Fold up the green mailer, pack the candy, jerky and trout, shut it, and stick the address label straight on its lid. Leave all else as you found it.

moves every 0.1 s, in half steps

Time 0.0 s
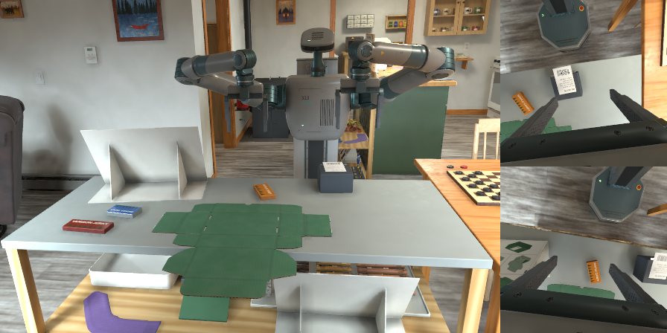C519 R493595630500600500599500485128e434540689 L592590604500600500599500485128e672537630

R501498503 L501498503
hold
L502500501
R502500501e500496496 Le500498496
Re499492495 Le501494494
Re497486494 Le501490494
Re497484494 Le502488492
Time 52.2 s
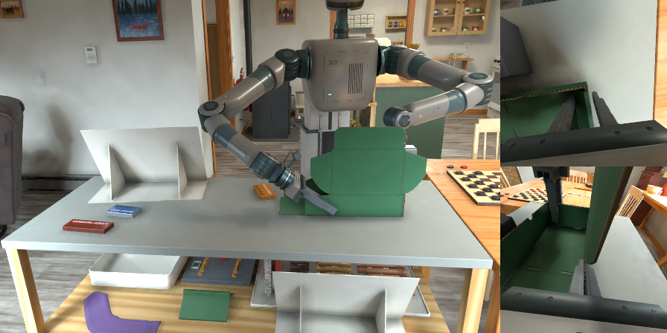C519 R561642545582557489486501401002e462576621 L614642568500600500599500485043e692558599

L518494501
hold
hold
L503496502500500500460
L503498502500500500460
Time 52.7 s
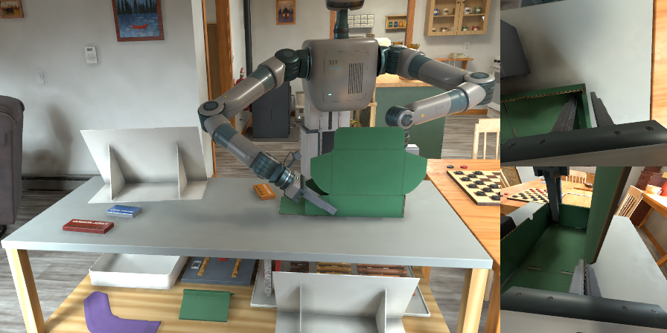C519 R561642545582556489486501401002e462576621 L615641568499600500599501485025e693557600

L503498502500500500465
hold
hold
hold
hold
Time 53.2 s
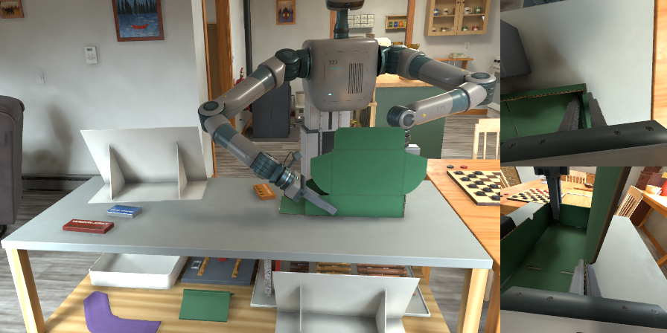C519 R561643545582557489486501401002e462576621 L615641568498600500599502485020e694558600

L503492502
L503486502
L503484502
hold
hold
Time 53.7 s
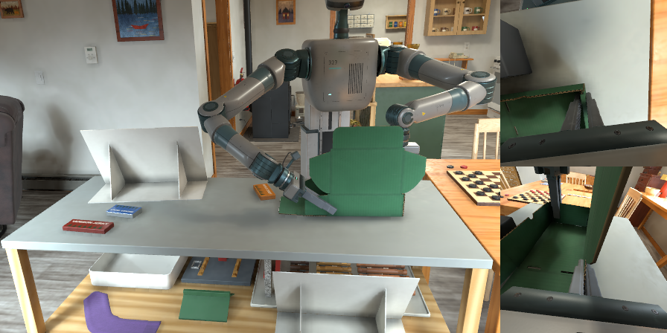C519 R560642545582556488486500401002e462577621 L616639568500600500599500485012e694557600

hold
hold
hold
L499506502500500500497
L499514502
L501524503e496508500
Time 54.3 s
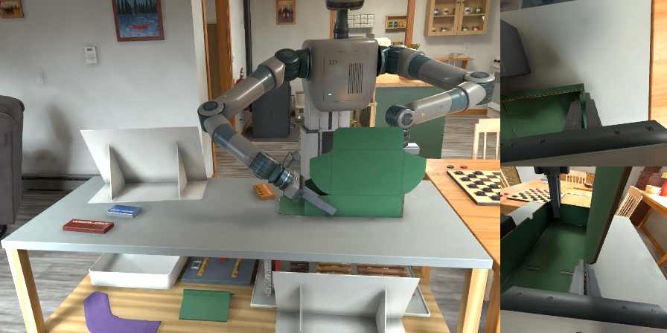C519 R560643545582557488486500401002e462576621 L616640568500600500599500485009e693557599

L501526503500502500507e496510500
L502534504
L501536503
L501528503
L501520503500500500507
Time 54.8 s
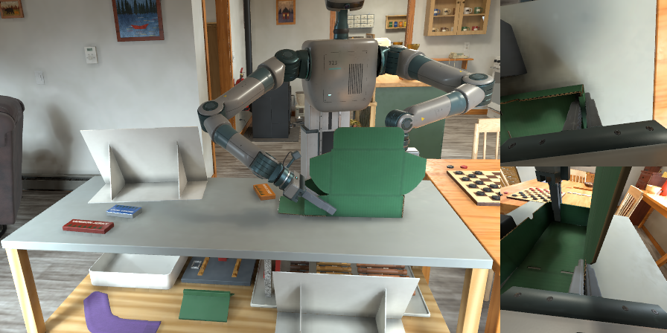C519 R560642545581557488486500401002e462576621 L616644567500600500599500485010e693558599

hold
hold
hold
R505498503500500500537 L501508505500502500490
hold
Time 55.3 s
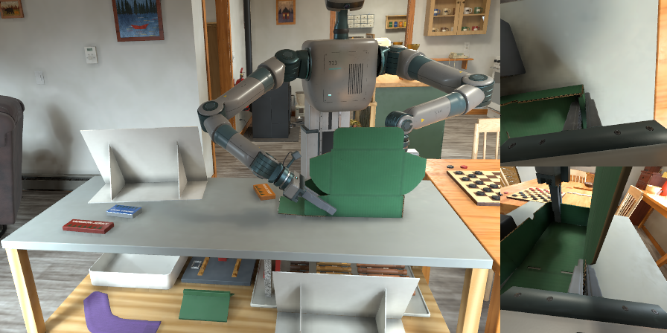C519 R560642545581557488486500401004e462576621 L616645567500600500599500485009e692559599

hold
R502498501
R496496502499500502522
R479490513501500510500
R456482525503500523500e472444505
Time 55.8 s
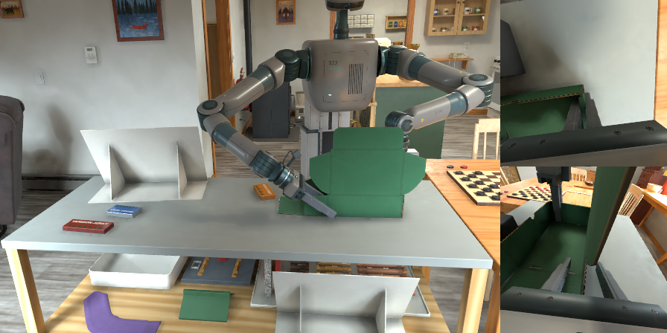C519 R559642546580559489486500401061e461576621 L616645567500600500599500485009e692559599

R434478543504500532500e459420511
R422478557506500538500e453416522
R437484579504500532500
R464490592503500523503
R510500591502500508500
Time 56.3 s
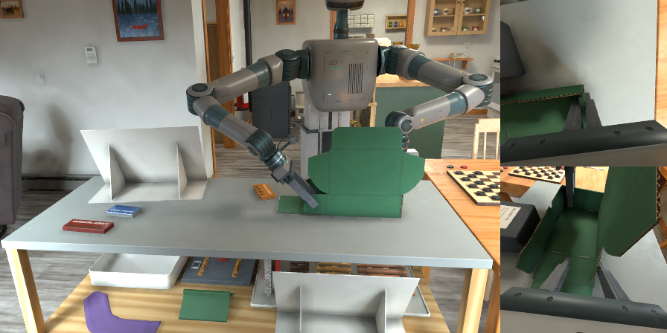C519 R547639559565575490485499401065e452561627 L615645568500600500599500483009e692559599

R550508577501498494500
R582516538500498484500
R592520497498498478500
R573516457498498483500
R545510438498500487500
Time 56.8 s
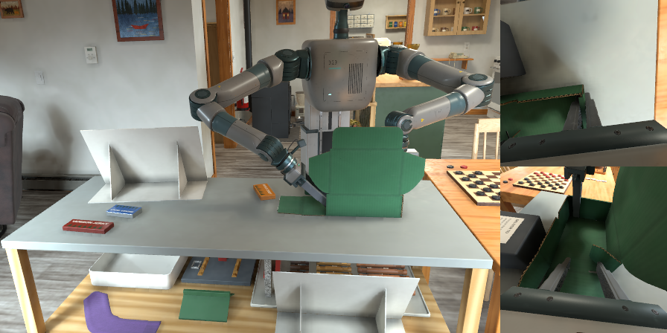C519 R561642562573568490486500401064e454566626 L616645568500600500599500485009e692559600

R522506450
R503500474
R479492504
R453482526499500502500e470476529
R419478537502500513500
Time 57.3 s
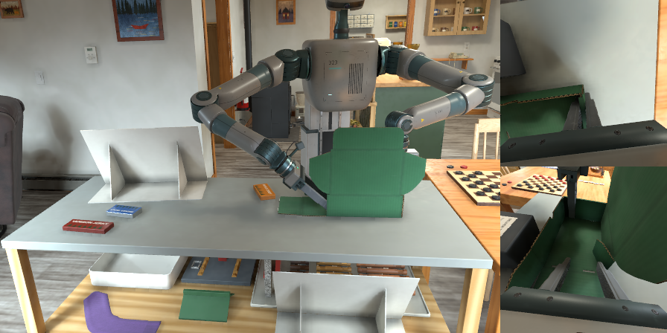C519 R557641559574567490486500401064e455568625 L616645567500600500599500485009e692559599

R397476540502500524500
R385480540504500537500
R386484543507500541491
R406490568507500536500
R433496598505500528496 L502506504
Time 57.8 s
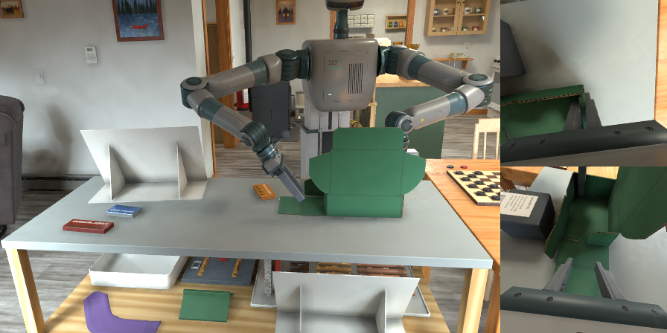C519 R536638569556582492486500401052e446556634 L616645567500600500599500485009e692559600

R463500622502500520500
R485502634502500513500
R506504639
R523504633
R558504604e497502510
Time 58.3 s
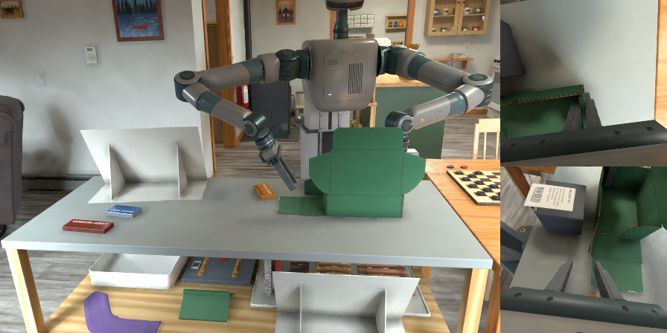C519 R534639596550586492485499401052e438551649 L616645568500600500599500485009e692559600

R586504567
R590504508
R578502457
R557500417
R546498400
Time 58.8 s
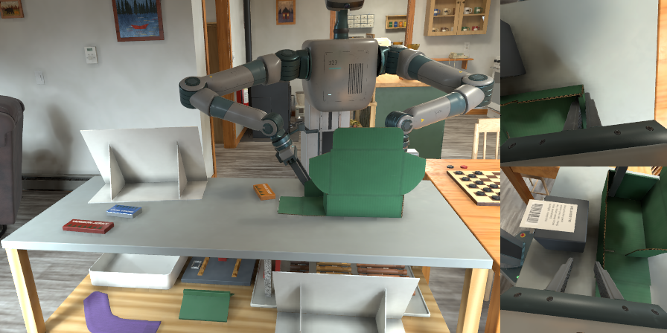C519 R549640593550586493486500401052e444556638 L616645568500600500599500485009e692559599

R556496405
R574496423e563516409
R586500450e564520417
R583502471
R559504490
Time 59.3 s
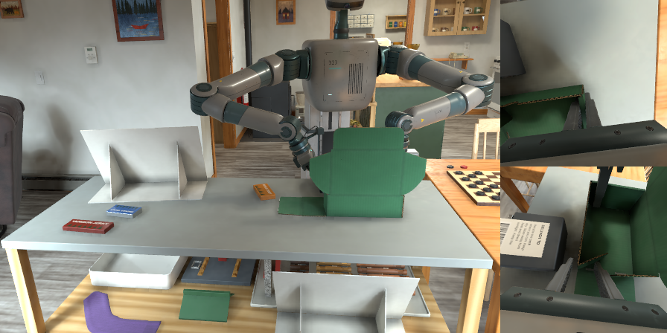C519 R564641580550586493486500401052e455560622 L616645567500600500599500485009e692559599

R532502500497500501467
R515500506
R510498510500500500500
R507498508
hold
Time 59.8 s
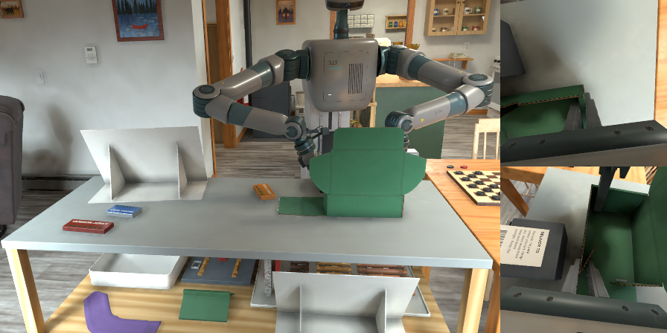C519 R567641580550586493486500401019e458561619 L616645567500600500599500485009e692559599

hold
R498498503500500500520
R477494503
R451488504500500500526
R422478508
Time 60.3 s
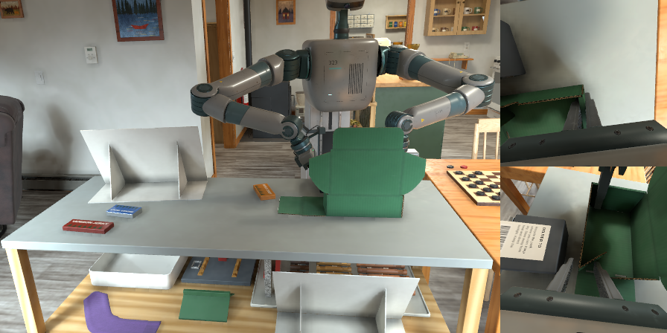C519 R564640581550586493486500401050e456561621 L616645567500600500599500485009e692559599

R406466511498498499493 L504506505
R414460509491488500500 L519500506
R432458507485476498487 L538496510
R450458506479466497500 L560496511
R459460507477462496489 L572496511
